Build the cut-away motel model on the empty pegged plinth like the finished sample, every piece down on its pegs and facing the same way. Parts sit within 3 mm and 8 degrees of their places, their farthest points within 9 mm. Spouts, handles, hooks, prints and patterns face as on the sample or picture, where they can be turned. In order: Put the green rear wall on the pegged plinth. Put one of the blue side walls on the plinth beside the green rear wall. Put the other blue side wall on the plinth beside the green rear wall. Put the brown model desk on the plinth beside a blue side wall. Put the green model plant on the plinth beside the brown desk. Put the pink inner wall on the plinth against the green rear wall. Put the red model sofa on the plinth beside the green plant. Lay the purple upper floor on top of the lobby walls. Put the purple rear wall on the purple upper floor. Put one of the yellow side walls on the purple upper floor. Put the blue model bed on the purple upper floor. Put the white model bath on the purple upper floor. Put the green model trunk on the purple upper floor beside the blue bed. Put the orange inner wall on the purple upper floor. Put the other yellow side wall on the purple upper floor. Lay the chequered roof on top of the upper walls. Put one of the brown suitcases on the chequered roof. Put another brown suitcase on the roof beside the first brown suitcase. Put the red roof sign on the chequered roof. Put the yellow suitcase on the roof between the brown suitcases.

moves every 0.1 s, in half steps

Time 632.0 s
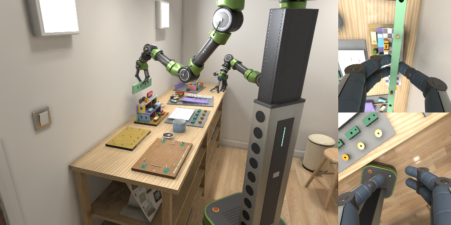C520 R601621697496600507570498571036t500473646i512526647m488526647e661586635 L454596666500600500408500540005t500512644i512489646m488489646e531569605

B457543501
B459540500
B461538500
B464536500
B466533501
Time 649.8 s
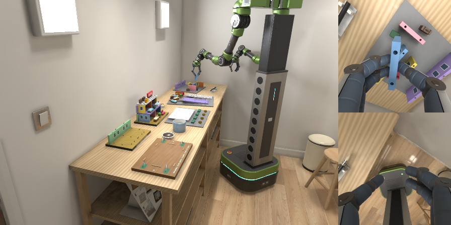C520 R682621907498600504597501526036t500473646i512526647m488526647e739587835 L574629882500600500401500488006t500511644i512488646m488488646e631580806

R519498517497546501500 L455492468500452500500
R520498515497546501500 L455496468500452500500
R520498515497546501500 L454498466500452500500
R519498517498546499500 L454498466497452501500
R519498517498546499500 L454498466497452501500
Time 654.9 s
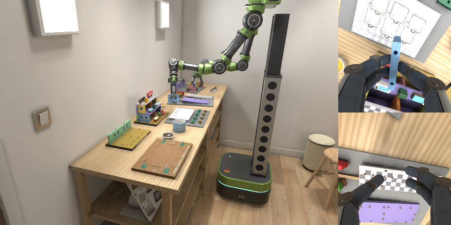C520 R571644823500600500600500509036t500473646i512526647m488526647e670588795 L509628688500600500502500400006t500511644i512488646m488488646e595574694

R496476594500526500500
R497484618500532500500
R497488628502534501500
R499492634502536501500
R498494636502534501500
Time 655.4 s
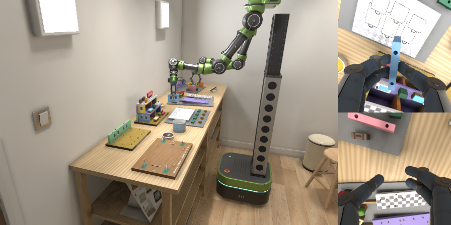C520 R570641848500600500599500486036t500473646i512526647m488526647e663587801 L509628688500600500502500400006t500511644i512488646m488488646e595574694

R503498635500534500500
R505498636502532501500
R507502637502532501500
R507504635502530501500
R509512627502528501500
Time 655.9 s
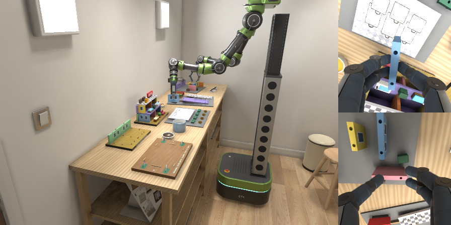C520 R570642877500600500593500463036t500473646i512526647m488526647e654582813 L509628688500600500502500400006t500511644i512488646m488488646e595575694

R508518611502524501500
R509528579502518501500
R506532548
R505526519
hold
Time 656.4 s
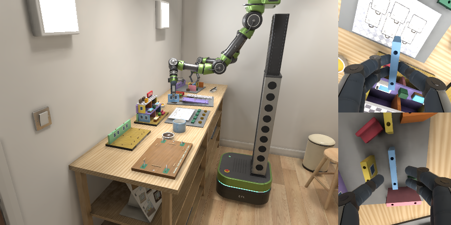C520 R571648891500600500589500454036t500473646i512526647m488526647e648577823 L509628688500600500502500400006t500511644i512488646m488488646e595575694

hold
hold
hold
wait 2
R501496498
hold
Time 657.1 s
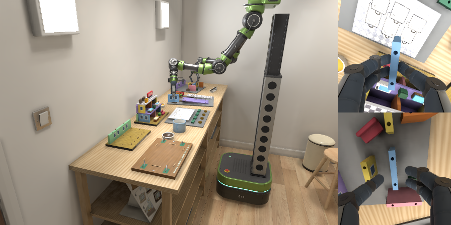C520 R571648891500600501589501454036t500473646i512526647m488526647e648577823 L509628688500600500502500400006t500511644i512488646m488488646e595575694

hold
hold
R503508499498502499500t500505500i500495500m500495500
R502518501i500494500m500494500
R502532501t500506500
R503538499t500506500i500494500m500494500
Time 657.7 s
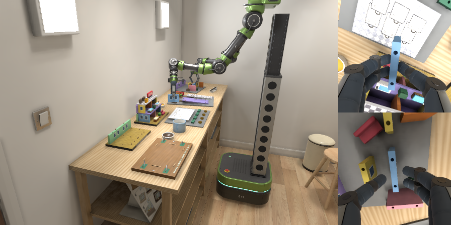C520 R571651891500600500588500453026t500478646i512521647m488521647e647577824 L509628688500600500502500400006t500511644i512488646m488488646e595575694

R503534499t500506500i500494500m500494500
R501524498t500506500i500494500m500494500
Rt500506500i500494500m500494500
Rt500506500i500494500m500494500
Rt500504499i500496499m500496499
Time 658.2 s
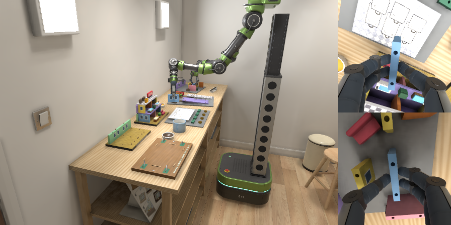C520 R571656891500600500588500453010t500486646i512513647m488513647e646576825 L509628688500600500502500400006t500511644i512488646m488488646e595575694

R503498499t500512494i500491496m500491496
Rt500519490i500485493m500485493
Rt500516492i500487494m500487494
R503486499t500514493 L501490498
R503466497t500515493i500486494m500486494 L502474494
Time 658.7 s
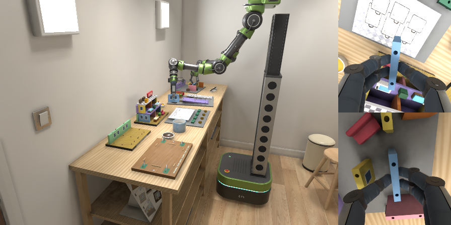C520 R571656891500600500588500453006t500489644i512512646m488512646e646576825 L509628688500600500502500400006t500511644i512488646m488488646e595575694

R502438496t500516492 L499454482500498500500
R502412496500496500500t500517492i500485494m500485494 L495440464500494500500
R498390495500490500500i500485493m500485493 L490440440500490500500
R495378491500482500500 L484452418500488500500
R489380489500472500500 L482468406500486500500
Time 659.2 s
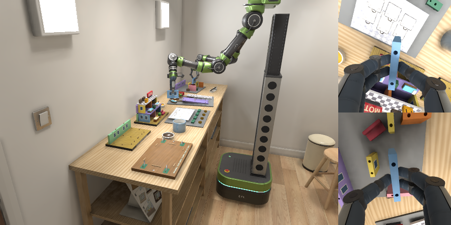C520 R571638891500600500590500457006t500489644i512512646m488512646e649578822 L508618680500600500507500400006t500511644i512488646m488488646e592573691

R486398486500462500500 L483482404500486500500
R485424485498456499500t500517491 L487490415500488500500
R485448485498454499500 L491496432500490500500
R486468486498454499500 L495496455
R486482486500456500500t500518491i500484493m500484493 L499498476
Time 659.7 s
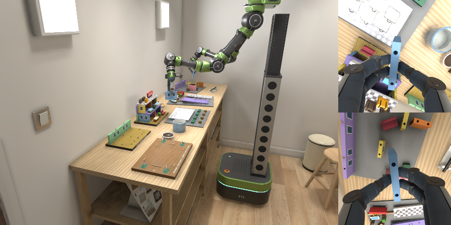C520 R567622888500600500599500486006t500489644i512512646m488512646e646576825 L504615663500600501515501401006t500511644i512488646m488488646e588570684

R485492483500456500500t500519490i500483492m500483492 Lt500483492i500520490m500519491
R485496483500454500500t500520490
R485498483500454500500
R485498485499454502500
R485498483497454501500
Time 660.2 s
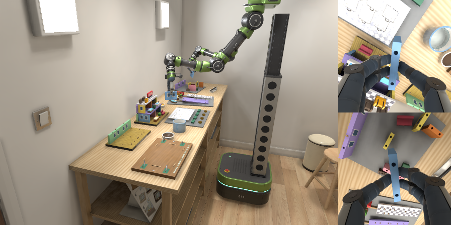C520 R564621884501600501598499520006t500489644i512512646m488512646e643573828 L504615662500600500515500401006t500511644i512488646m488488646e588570684

R485498483497454501500
R485498483500456500500
R486498486500460500500
R488498487500466500500
R493498491500472500500
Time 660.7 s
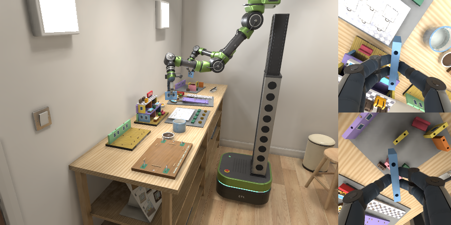C520 R560621881500600500587500549006t500489644i512512646m488512646e639570831 L504615662500600500515500401006t500511644i512488646m488488646e588570684

R497498492500480500500
hold
hold
hold
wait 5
Rt500519491i500482492m500482492 B500501500
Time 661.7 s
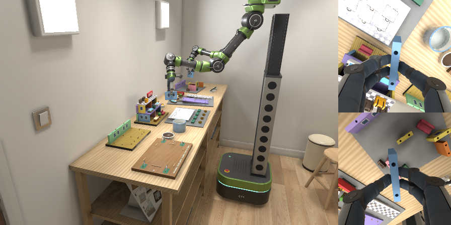C520 R559621880500600500583500556006t500489644i512512646m488512646e638568831 L504615662500600500515500401006t500511644i512488646m488488646e588570684

B499505498
B497510496
L502500496 B495517493
B493523491
B492529489
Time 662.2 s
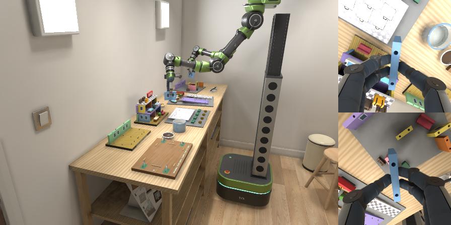C520 R562622877500600500584500555006t500489644i512512646m488512646e639569826 L503615660500600500513500401006t500511644i512488646m488488646e587570679

B491534487
B490539485
B488543483
B487548481
B486553479
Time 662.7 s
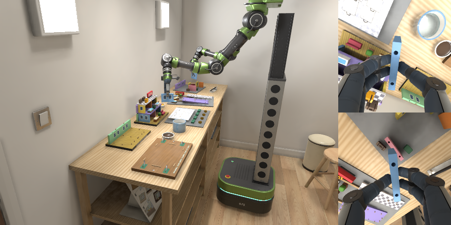C520 R568622862500600500587500550006t500489644i512512646m488512646e643569807 L497615648500600500508500400006t500511644i512488646m488488646e582570663

R503496497 B485557478
B483561477
B483564475
Rt500518492i500483492m500483492 B482567474
B482569473
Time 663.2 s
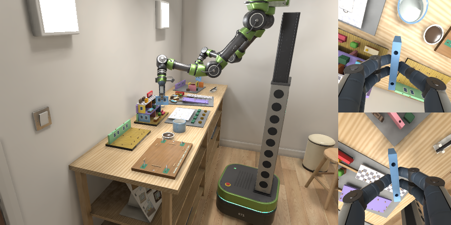C520 R577621838500600500591500542006t500488644i512512646m488512646e646568777 L488615631500600500499500400006t500511644i512488646m488488646e573570640

B481572472
B481574471
B481575471
B481575471
B481575471
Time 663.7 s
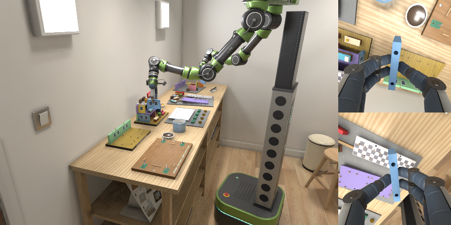C520 R584621810500600500594500533006t500488644i512512646m488512646e647568742 L474615613500600500489500401006t500511644i512488646m488488646e560570612

B480575471
B480575471
B481574471
B482572472
B482569473
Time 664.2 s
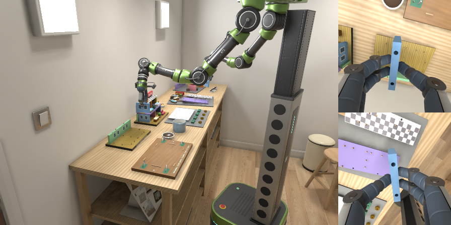C520 R588621780500600500597500523006t500488644i512512646m488512646e644568706 L459615595500600500479500402006t500511644i512488646m488488646e544570586

B482567474
B483564475
B484561476
B485557478
B485553480
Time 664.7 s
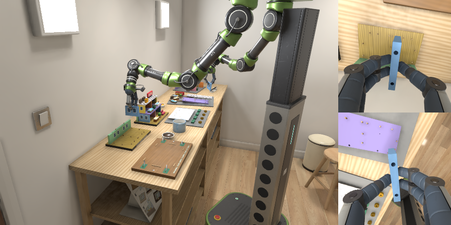C520 R589621757500600500599499515006t500488644i512512646m488512646e638568676 L445615583500600500471500404006t500511644i512488646m488488646e529570566

B487548481
B488544483
B490539485
B490534487
B492528488
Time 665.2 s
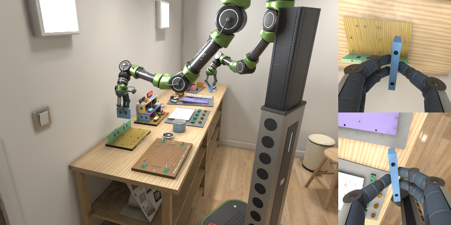C520 R589621737501600500600499509006t500488644i512512646m488512646e633568656 L434616574501600500465500406006t500511644i512488646m488488646e517570552

B494523491
B496517494
B497511496
hold
hold
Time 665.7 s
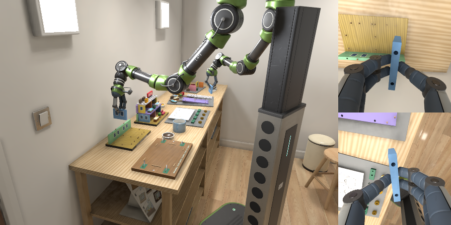C520 R588621731501600500600499506006t500488644i512512646m488512646e631568649 L430616571501600500463501407006t500511644i512488646m488488646e513570548

hold
R504502500 L504500500
R502512496e498512504 L502512496e497512503
R500530496e498530504 L500532496e497530503
R500548496e498546504 L500550496e497546503
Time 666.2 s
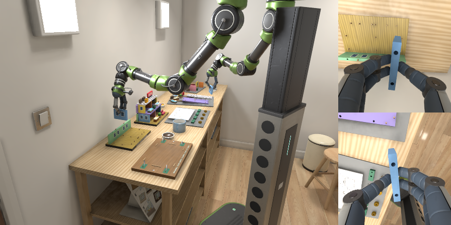C520 R589623732500600500600500506006t500488644i512512646m488512646e631570649 L430618571500600500463500407006t500511644i512488646m488488646e513572548

R501556498e498552504 L501558498e497552503
R500554500e498552504 L502554501e497552503
R503542499e498544504 L502540501e497544503
Rt500517493 L503520499
hold
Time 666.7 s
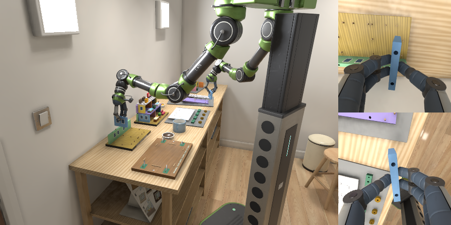C520 R589634732500600500600500506006t500488645i512511646m488512646e631581649 L430628572500600500463500407006t500511644i512488646m488488646e513582548

hold
hold
hold
Rt500516492i500484492m500484492
Rt500516493
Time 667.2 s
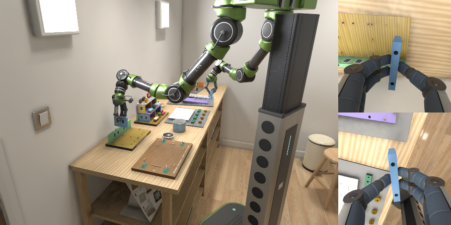C520 R589634731500600500600500506006t500488645i512511646m488511646e631581649 L430628571500600500463500407006t500511644i512488646m488488646e513582548

Ri500485493m500485493 L498502488503498499500
L491504470507494499500
L487528458510492497500
L484560459510492497500
R501498498 L487588473
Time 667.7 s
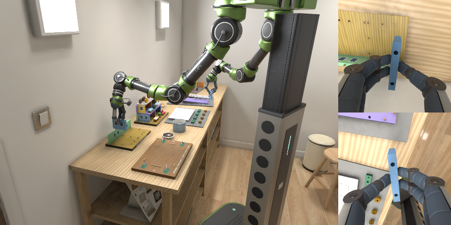C520 R589634731500600500600500506006t500488645i512511646m488511646e631581649 L428632566502600505466505406006t500511644i512488646m488488646e512582545

L486600488
L487592499
L488574502
L493548501
L498524499
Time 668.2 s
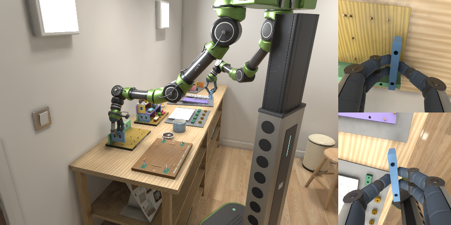C520 R589634732501600500600500506006t500488645i512511646m488511646e631581649 L425650565502600506467506406006t500511644i512488646m488488646e509580545

hold
hold
hold
hold
L500500500
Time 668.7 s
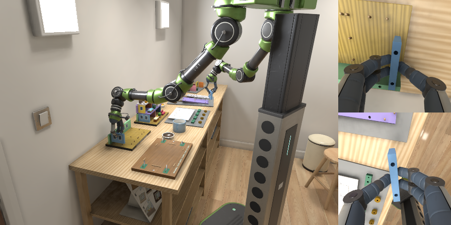C520 R589634731500600500600500506006t500488645i512511646m488511646e631581649 L425651565502600506467506406006t500511644i512488646m488488646e508580545

L497504501
L498504499
L500504500
L501506498
L501508498
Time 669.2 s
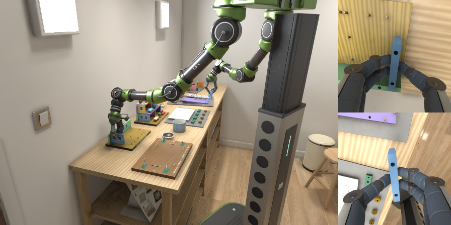C520 R589634731500600500600500506006t500488645i512511646m488511646e631581649 L424653566502600506467506406006t500511644i512488646m488488646e507579545

L503512497
L503514497
L505516498
L505514498
Lt500482492m500520490
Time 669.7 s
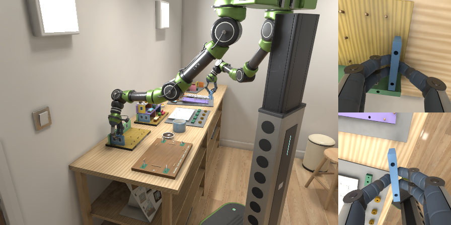C520 R589634731500600500600500506006t500488645i512511646m488511646e631581649 L424655566502600506467506406006t500511644i512489646m488488646e507578546

hold
L505508498500500500500
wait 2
R501482498 L503506497t500486494i500515493m500515493
R501462498 L503504499t500495498i500505498m500505498
R499436497 L501502498t500501500i500499500m500499500
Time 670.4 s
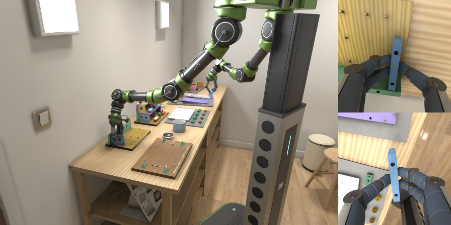C520 R589632731500600500600500506006t500488645i512511646m488511646e631581650 L424655566501600506467506406006t500512644i512488646m488488646e507579546

R498416495 L501500498t500502500i500498500m500498500
R494400493500498500500 Lt500503500i500497500m500497500
R492392493500496500500 L501494498t500504500i500496500m500496500
R487390488500494500500 L503476499t500506500i500495500m500495500
R483392482498492499500 L503454499500502500500i500495501
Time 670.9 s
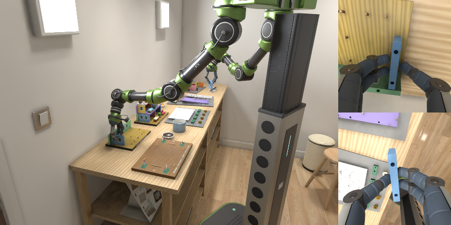C520 R587610730500600500600500509006t500488645i512511646m488511646e630579652 L424654566502600506467506406019t500518645i512483646m488483646e507579546

R474404474498488499500 L504426506500506500500t500503501m500497501
R465418468500484500500 L505408513499514502500
R464448466499482502500 L511412526499526502500
R465470468499484502500 L515430537499536502500t500501500
R479488478 L520454547499544502500
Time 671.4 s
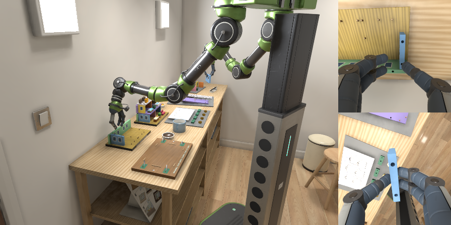C520 R580597724500600500598500519006t500488645i512511646m488511646e626576654 L426638570502600505452505412023t500521646i512481647m488480647e511582546

R489496489500494500500 L519470549498546504500
L520482551498546504500
L521490550497546503500
L521494550497546501500
L520496547497546501500
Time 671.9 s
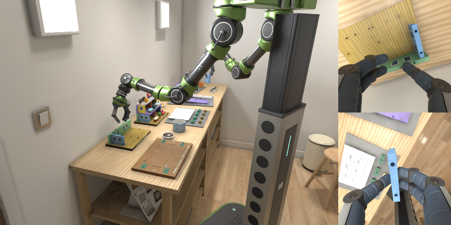C520 R579597724500600500598500521006t500488645i512511646m488511646e625576653 L429634580501600503428503431024t500521645i512481647m488480647e517584548

L520498547499546502500
L519498549499548502500
L521498550499548502500
L521498548499546502500
L520500545499544502500
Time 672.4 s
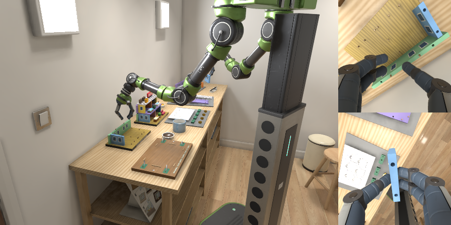C520 R579597724500600500598500521006t500488645i512511646m488511646e625576653 L434634592501600501407501462024t500521645i512481647m488480647e521586550

L518500540499540502500
L514498534499532502500
L512498524500524500500
L507498514500514500500
hold
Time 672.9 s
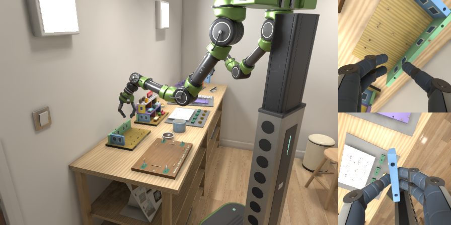C520 R579597724500600500598500521006t500488645i512511646m488511646e625576653 L436634598500600500402500481024t500521645i512481647m488480647e523587551

hold
hold
hold
hold
R502498496
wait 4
B500501505
Rt500517492 B500501513
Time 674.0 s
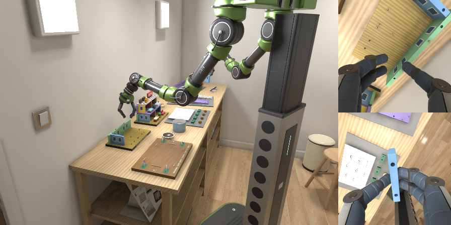C520 R578597723500600500598500522006t500488645i512511646m488511646e624576653 L436634597500600500402500481024t500521645i512481647m488480647e523587550

B500500523
B500499533
B500500542
B500500551
B500500558
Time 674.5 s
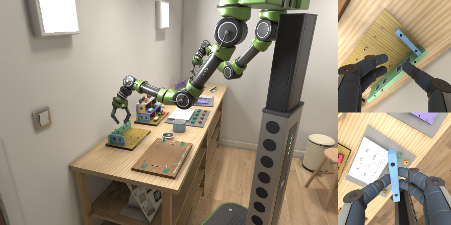C520 R553597716500600500594500535006t500488645i512511646m488511646e610576653 L430634570500600500406500467024t500521645i512481647m488480647e523587538

B499499566
B499499571
B500499577
L503498497 B500500581
B500500584
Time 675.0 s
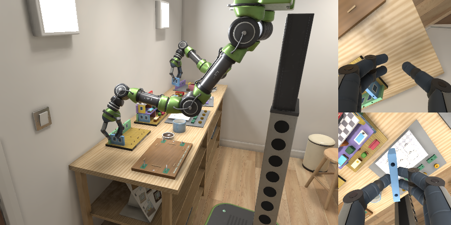C520 R509597692500600500581500559006t500488645i512511646m488511646e583576647 L429634519500600500418500443024t500521645i512481647m488480647e528587514

B500500586
B500499586
B499500586
B499500584
B500500581
